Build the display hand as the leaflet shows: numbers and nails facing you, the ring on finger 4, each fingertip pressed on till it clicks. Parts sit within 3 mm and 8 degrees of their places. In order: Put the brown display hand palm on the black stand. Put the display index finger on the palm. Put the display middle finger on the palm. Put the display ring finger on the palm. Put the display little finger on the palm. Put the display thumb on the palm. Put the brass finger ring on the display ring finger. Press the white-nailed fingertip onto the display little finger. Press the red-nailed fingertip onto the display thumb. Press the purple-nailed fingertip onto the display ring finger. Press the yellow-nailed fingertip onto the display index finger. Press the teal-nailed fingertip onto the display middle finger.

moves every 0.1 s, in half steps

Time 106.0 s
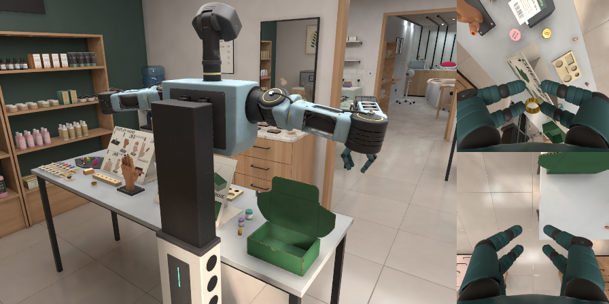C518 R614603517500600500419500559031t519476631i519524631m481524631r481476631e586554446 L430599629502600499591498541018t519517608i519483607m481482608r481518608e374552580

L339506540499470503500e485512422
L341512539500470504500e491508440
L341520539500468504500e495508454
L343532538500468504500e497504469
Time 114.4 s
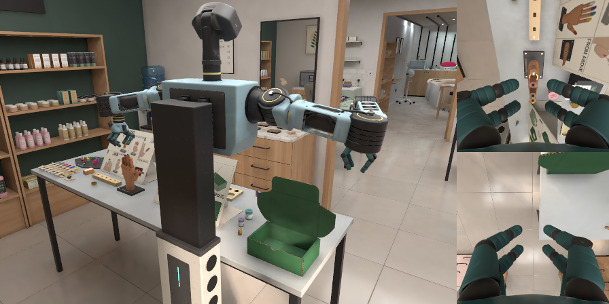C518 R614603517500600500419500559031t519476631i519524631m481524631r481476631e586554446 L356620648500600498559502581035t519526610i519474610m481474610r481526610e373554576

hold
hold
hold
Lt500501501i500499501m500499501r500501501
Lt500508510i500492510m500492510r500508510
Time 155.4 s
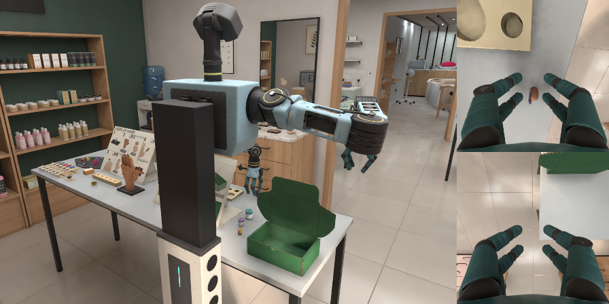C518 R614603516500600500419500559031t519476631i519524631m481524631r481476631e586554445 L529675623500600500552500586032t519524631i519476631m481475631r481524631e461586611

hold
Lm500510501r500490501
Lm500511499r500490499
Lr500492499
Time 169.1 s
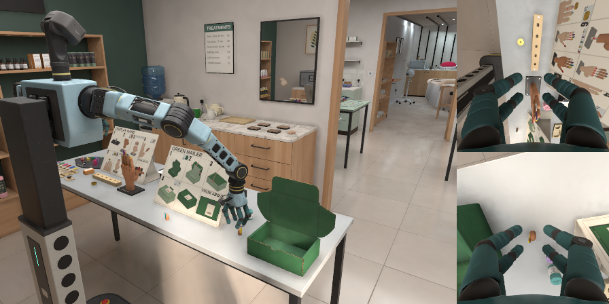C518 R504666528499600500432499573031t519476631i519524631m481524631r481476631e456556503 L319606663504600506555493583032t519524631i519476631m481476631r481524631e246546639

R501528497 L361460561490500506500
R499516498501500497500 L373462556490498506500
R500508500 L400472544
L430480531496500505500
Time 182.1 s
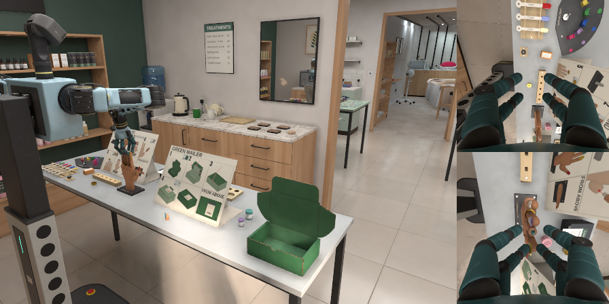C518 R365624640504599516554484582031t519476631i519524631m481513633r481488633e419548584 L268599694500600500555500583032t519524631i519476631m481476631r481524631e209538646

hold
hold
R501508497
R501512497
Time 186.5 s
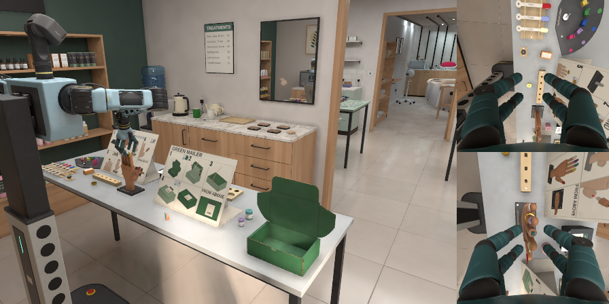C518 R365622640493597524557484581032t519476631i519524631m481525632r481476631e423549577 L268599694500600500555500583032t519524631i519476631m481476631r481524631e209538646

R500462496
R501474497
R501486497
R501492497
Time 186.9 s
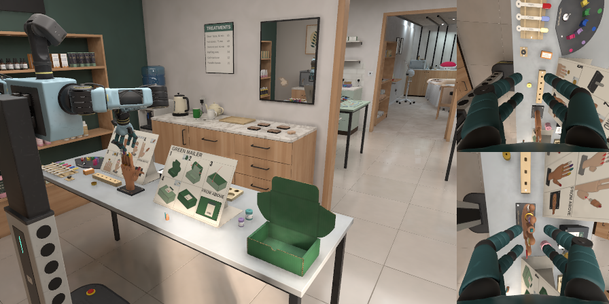C518 R365617640493597524557484581032t519476631i519524631m481524631r481476631e424546576 L268599694500600500555500583032t519524631i519476631m481476631r481524631e209538646

hold
hold
R501500497
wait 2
R515500479499504498500
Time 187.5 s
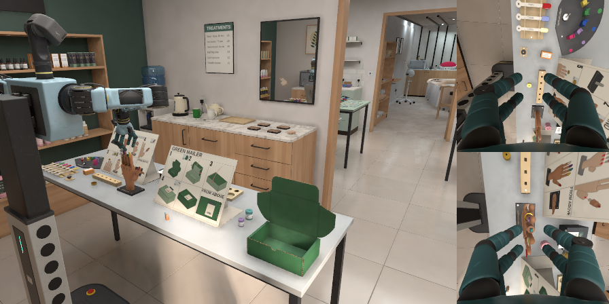C518 R365617640493597524557484581032t519476631i519524631m481524631r481476631e424546576 L268599694500600500555500583032t519524631i519476631m481476631r481524631e209538646

R532500457496510500500
R557508428494518501500
R575520408492524502500
R585542394489528502500e534504390
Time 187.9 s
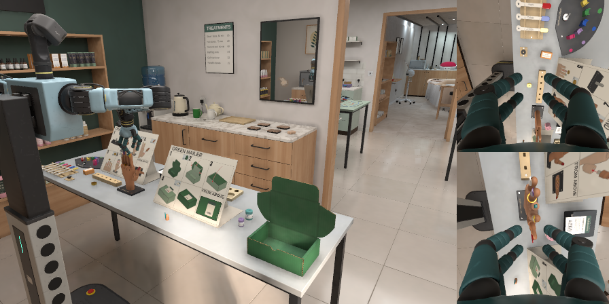C518 R375619628495598521565487575032t519476631i519524631m481524631r481476631e429546565 L268599694500600500555500583032t519524631i519476631m481476631r481524631e209538646

R588560390487530501500e526510388
R588572390487530501500
R586576391488530500500
R586576391487530498500
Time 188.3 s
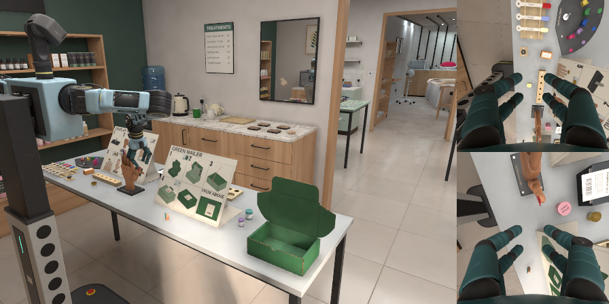C518 R390631609497599515578493563032t519476631i519524631m481524631r481476631e432549544 L268599694500600500555500583032t519524631i519476631m481476631r481524631e209538646

R585576390487530498500
R588576390487530498500
R588576390488530500500
R588576390488532500500
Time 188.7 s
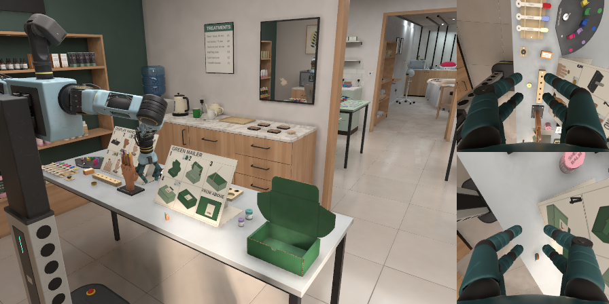C518 R406644591499600509588497548032t519476631i519524631m481524631r481476631e430551526 L269599694500600500555500583032t519524631i519476631m481476631r481524631e209538646

R586576391488532500500
R585574394487530498500
R580572400489528497500
R563570419492522498500
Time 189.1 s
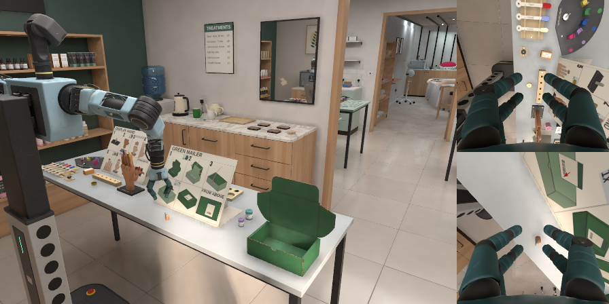C518 R420657573500600502595499532032t519476631i519524631m481524631r481476631e427552515 L269599694500600500555500583032t519524631i519476631m481476631r481524631e209538646

R545566442495516499500
R525556468
R511544487
R502530496
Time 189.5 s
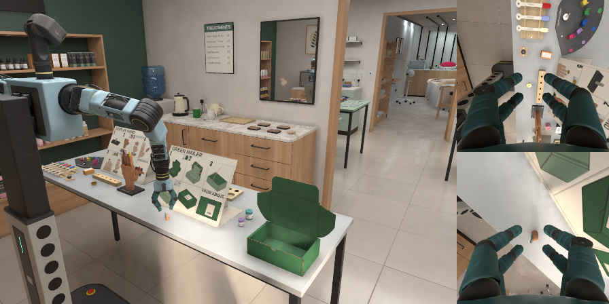C518 R425667568500600500596500527032t519476631i519524631m481524631r481476631e427554517 L269599694500600500555500583032t519524631i519476631m481476631r481524631e209538646

R497518499
R497510499
R499506498
hold
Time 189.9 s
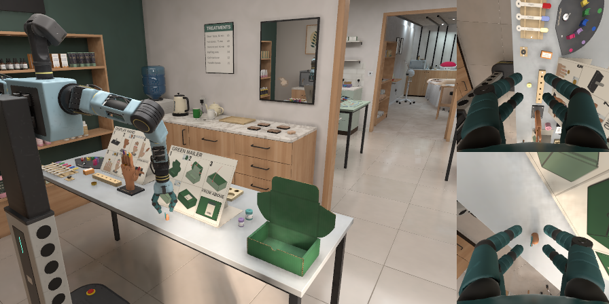C518 R425669568501600500596499527032t519476631i519524631m481524631r481476631e427555519 L269599694500600500555500583032t519524631i519476631m481476631r481524631e209538646

hold
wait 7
R498500501
hold
hold
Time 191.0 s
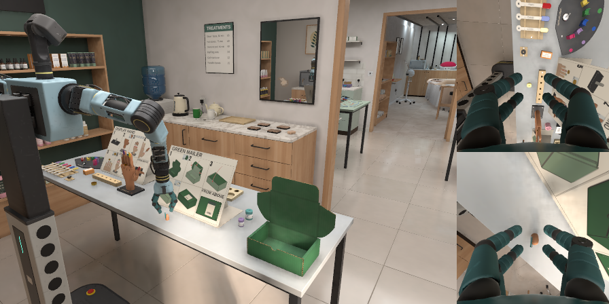C518 R425669568501600500596499527032t519476631i519524631m481524631r481476631e427556519 L269599694500600500555500583032t519524631i519476631m481476631r481524631e209538646

hold
R500510500498504501500
R501522502498506501500
R502528503
R501526502
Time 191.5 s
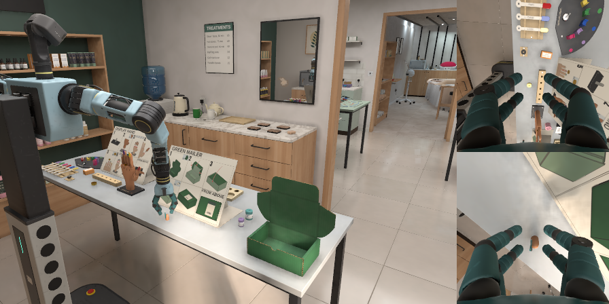C518 R425673568500600499597500524032t519476631i519524631m481524631r481476631e428557522 L269599694500600500555500583032t519524631i519476631m481476631r481524631e209538646

hold
hold
hold
R499500498
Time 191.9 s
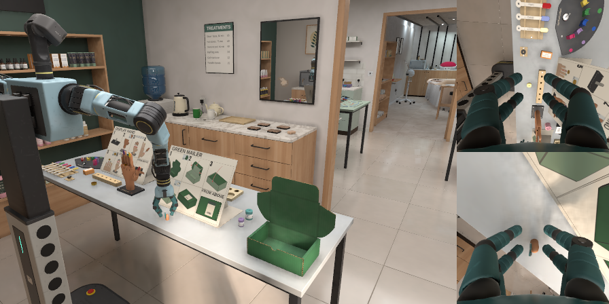C518 R425674569500600499597500524032t519476631i519524631m481524631r481476631e428558523 L269599694500600500555500583032t519524631i519476631m481476631r481524631e209538646

hold
Rm500493500r500508500
Rm500491501r500509501
Rm500491501r500510501
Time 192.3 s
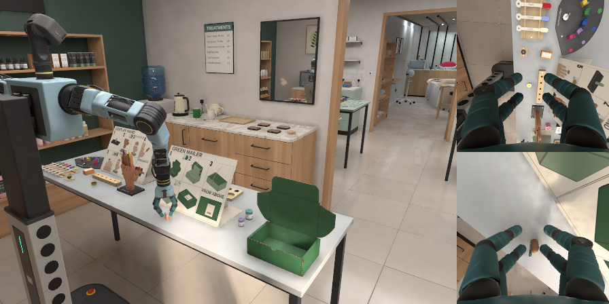C518 R425675569500600499597500524032t519476631i519524631m481518632r481482632e428558523 L269599694500600500555500583032t519524631i519476631m481476631r481524631e209538646

Rm500489500r500511500
Rm500491499r500509499
Rm500490498r500509498
Rm500487496r500511497
hold
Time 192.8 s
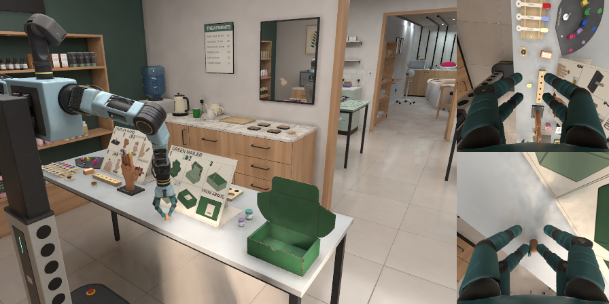C518 R425674569500600499597500524032t519476631i519524631m481513633r481486633e428558523 L269599694500600500555500583032t519524631i519476631m481476631r481524631e209538646

hold
Rr500511496
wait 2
R499490498
R499480498
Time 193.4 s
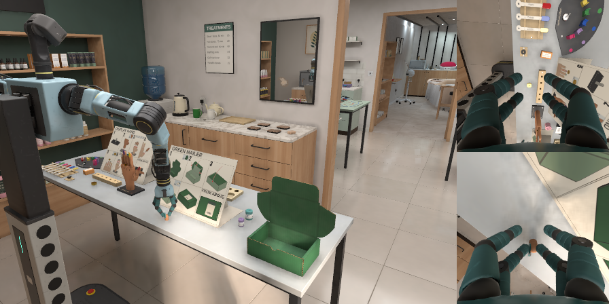C518 R425674569500600499597500524032t519476631i519524631m481512633r481487633e428558523 L269599694500600500555500583032t519524631i519476631m481476631r481524631e209538646

R499468498
R499460498
R499450498
R499444498
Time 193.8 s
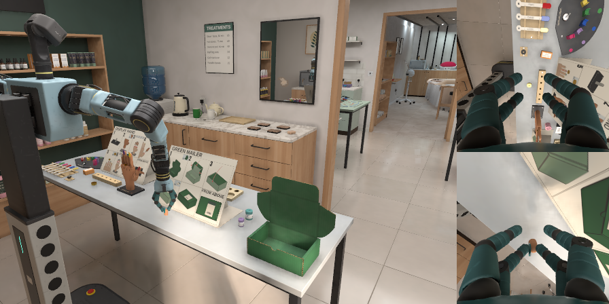C518 R425666568500600499597500524032t519476631i519524631m481512633r481487633e427555518 L269599694500600500555500583032t519524631i519476631m481476631r481524631e209538646

R499452498
R499466498
hold
hold
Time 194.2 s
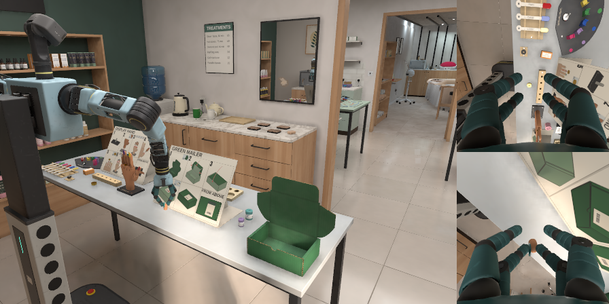C518 R425661568500600499597500524032t519476631i519524631m481512633r481487633e426552514 L269599694500600500555500583032t519524631i519476631m481476631r481524631e209538646

hold
hold
R486486516502496499500
R470470535502490499500
R444448562502484499500
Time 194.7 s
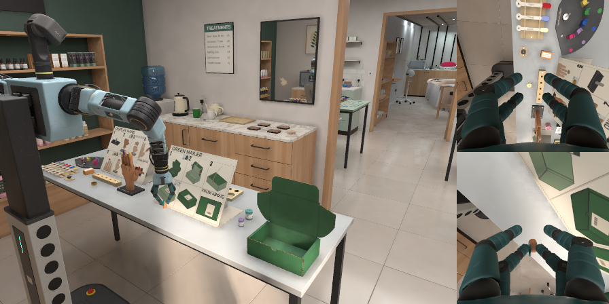C518 R423659571500600500596500526032t519476631i519524631m481512633r481487633e426552514 L269599694500600500555500583032t519524631i519476631m481476631r481524631e209538646

R428434581503478498500
R416422596503474498500e522498559
R411418603503472498500
R407416606503472498500
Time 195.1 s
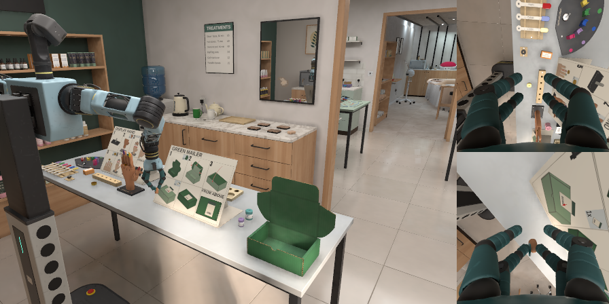C518 R412648584502600502593498538032t519476631i519524631m481512633r481487633e429552523 L269599694500600500555500583032t519524631i519476631m481476631r481524631e209538646

R407416606504470500500
R407414606504470500500
R407414606504470500500e507486627
R406414604503470498500e498478635
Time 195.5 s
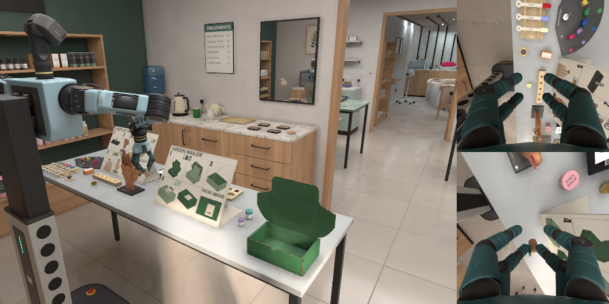C518 R394632605502600504583496555032t519476631i519524631m481512633r481487633e432551543 L269599694500600500555500583032t519524631i519476631m481476631r481524631e209538646

R406414604503470498500e485472638
R406414604504472500500e473468633
R407416606504472500500e463468628
R406430607506472499500
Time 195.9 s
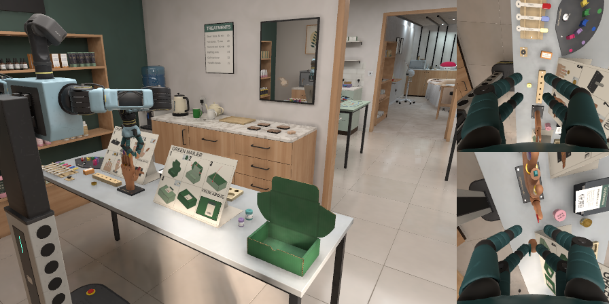C518 R378617624503600506572494569032t519476631i519524631m481512633r481487633e428546567 L268599694500600500555500583032t519524631i519476631m481476631r481524631e209538646

R406446607506472499500
R416474593506476499500
R433498574504480500500
R459522544
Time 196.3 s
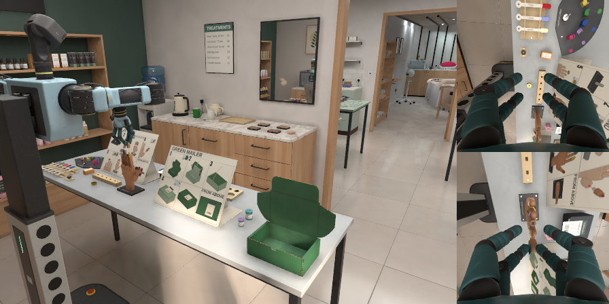C518 R364610640503600508562491578032t519476631i519524631m481512633r481487633e417544586 L268599694500600500555500583032t519524631i519476631m481476631r481524631e209538646

R482532520503494501500
R498532504
R503522498
R502514496
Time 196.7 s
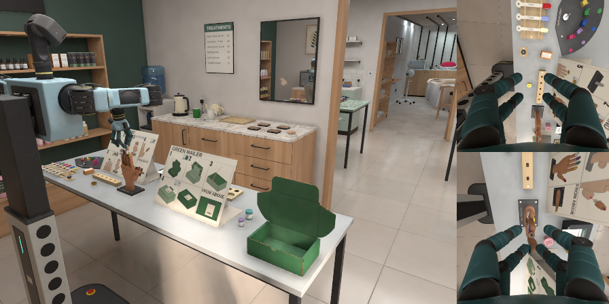C518 R360616644503600509559491580032t519476631i519524631m481512633r481487633e415547589 L269599694500600500555500583032t519524631i519476631m481476631r481524631e209538646

R501508497
hold
hold
hold
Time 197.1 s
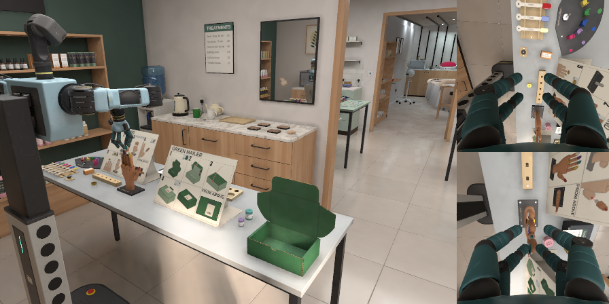C518 R360617644503599510559491580032t519476631i519524631m481512633r481487633e415548589 L268599694500600500555500583032t519524631i519476631m481476631r481524631e209538646

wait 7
R502498496
hold
hold
hold
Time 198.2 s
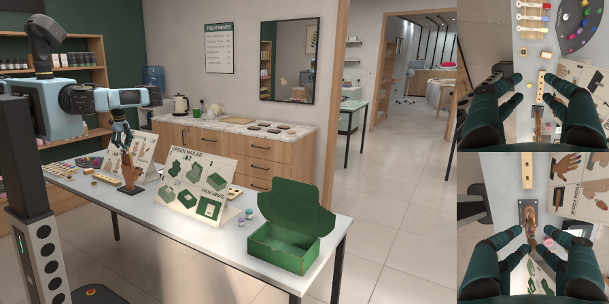C518 R360617644503599510559491580032t519476631i519524631m481512633r481487633e415548588 L268599694500600500555500583032t519524631i519476631m481476631r481524631e209538646

R500510496503500498500
R499522494505500497500
R499526494505500497500
R501520495
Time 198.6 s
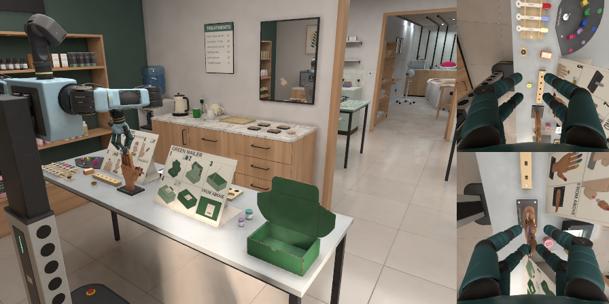C518 R360620644504599512559488580032t519476631i519524631m481512633r481487633e415549588 L268599694500600500555500583032t519524631i519476631m481476631r481524631e209538646

R501514497
R501510497502500499500
R501510497
R501510497
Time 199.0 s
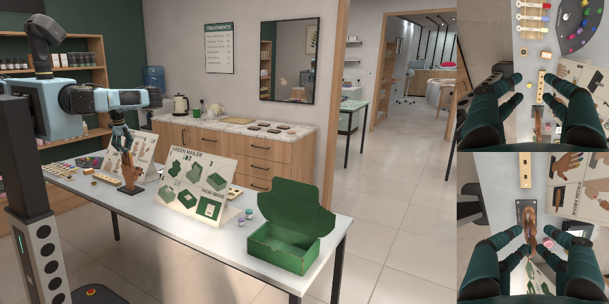C518 R360621644505599513559487580032t519476631i519524631m481512633r481487633e415549589 L268599694500600500555500583032t519524631i519476631m481476631r481524631e209538646

hold
hold
R502506496
hold
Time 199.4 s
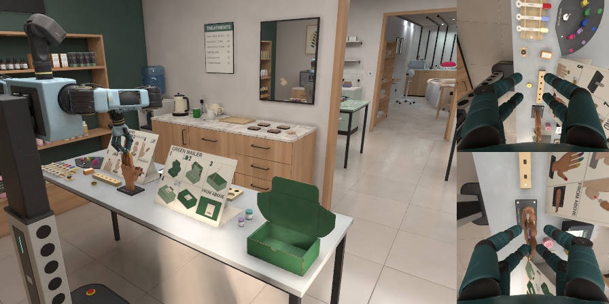C518 R360622644505599513559487580032t519476631i519524631m481512633r481487633e414550589 L268599694500600500555500583032t519524631i519476631m481476631r481524631e209538646

hold
R502510496
R501514497
R501516497
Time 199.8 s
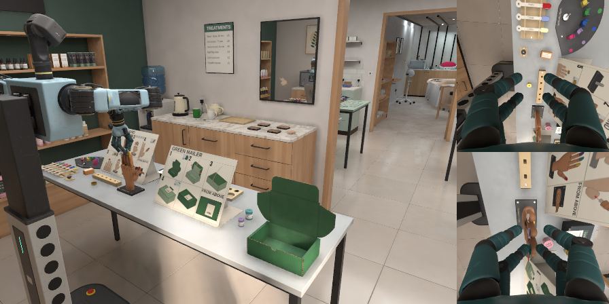C518 R360622644505599513558487580032t519476631i519524631m481513633r481487633e414550589 L268599694500600500555500583032t519524631i519476631m481476631r481524631e209538646

R502518496
R502520496
R502518496
hold
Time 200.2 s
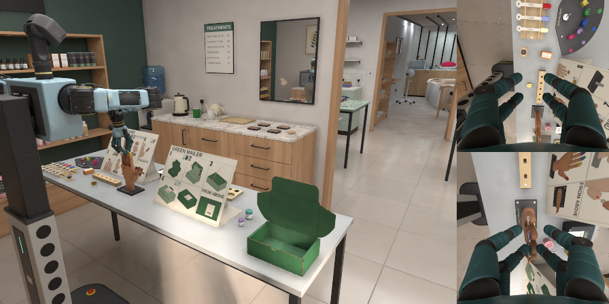C518 R360623644505599513558487580032t519476631i519524631m481513633r481487633e414550589 L268599694500600500555500583032t519524631i519476631m481476631r481524631e209538646

hold
hold
R504510495m500491497r500508497
R502506496m500497499r500503499
R502502496t500499500i500501500m500501500r500499500
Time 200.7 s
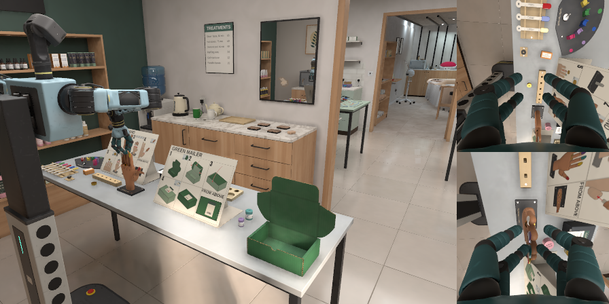C518 R360624644505599513558487580032t519476631i519524631m481514632r481487633e414551589 L268599694500600500555500583032t519524631i519476631m481476631r481524631e209538646

R502500496t500496500i500504500m500503500r500497500
R502496496t500494500i500506500m500504500r500495500
R500490496t500485500i500516500m500525498r500474498
R500474496t500475500i500526500m500534498r500466498
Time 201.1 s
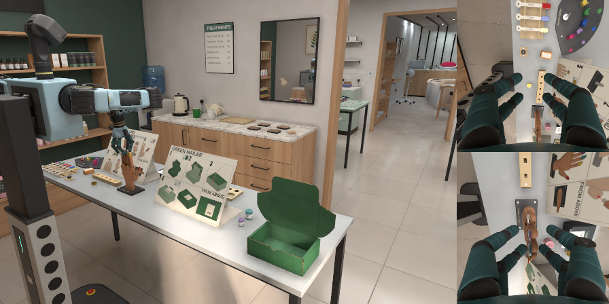C518 R360623644505599513559487580046t519468631i519531631m481522633r481478633e414550589 L269599694500600500555500583032t519524631i519476631m481476631r481524631e209538646

R499460494500496500500t500469500i500532500m500537498r500463498
R496452482497478499500t500481499i500521499
R493452465496454498500t500493499i500509499m500513499r500487499
R485462441493424497500i500501499
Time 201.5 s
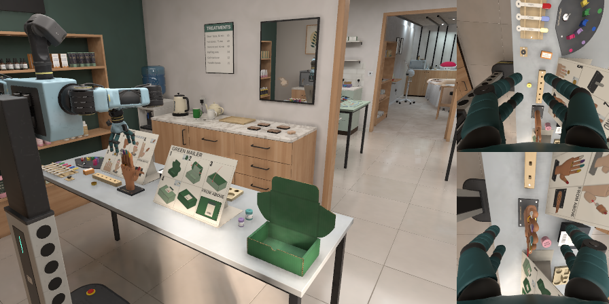C518 R359616641504599512549487586101t519441631i519559631m481557631r481443631e416547587 L268599694500600500555500583032t519524631i519476631m481476631r481524631e209538646

R481474423491402496500
R476482411490386495500
R476486407490380495500
R474486408488378496500
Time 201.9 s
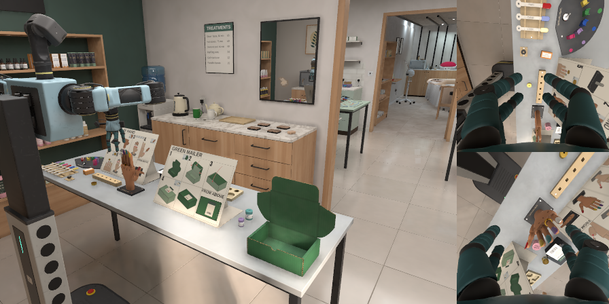C518 R356612628500600509488491599100t519442631i519558631m481558631r481442631e419543583 L268599694500600500555500583032t519524631i519476631m481476631r481524631e209538646

R475486410488382496500
R478488422488396496500
R481490434491416496500
R488494453493442497500
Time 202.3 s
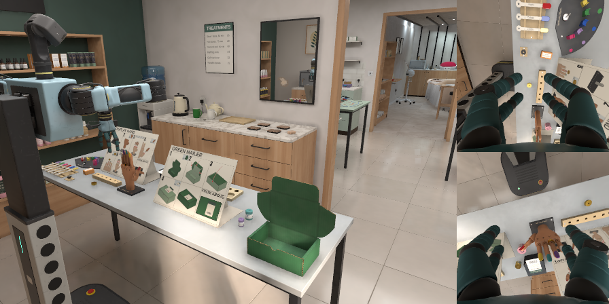C518 R352610614499600503431497573100t519442631i519558631m481558631r481442631e421541581 L268599694500600500555500583032t519524631i519476631m481476631r481524631e209538646

R493496469496464498500
R497498483497480499500
R498498489497490499500
hold
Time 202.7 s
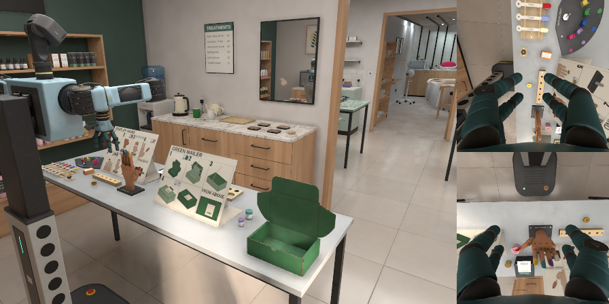C518 R351609610500600501420499560100t519442631i519558631m481558631r481442631e420541581 L268599694500600500555500583032t519524631i519476631m481476631r481524631e209538646

R500500496500498500500
hold
hold
hold
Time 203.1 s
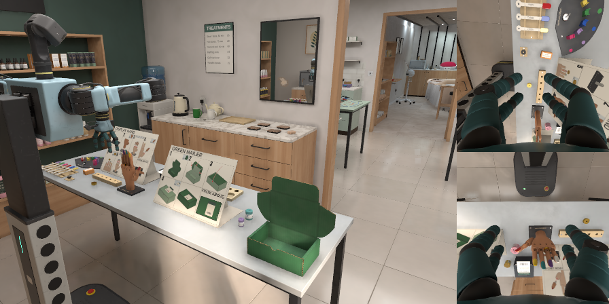C518 R351609610500600500419500559100t519442631i519558631m481558631r481442631e420541581 L268599694500600500555500583032t519524631i519476631m481476631r481524631e209538646

hold
hold
hold
hold
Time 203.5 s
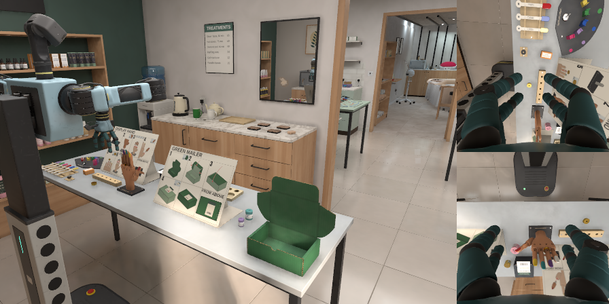C518 R351609610500600500419500559100t519442631i519558631m481558631r481442631e420541581 L268599694500600500555500583032t519524631i519476631m481476631r481524631e209538646

done
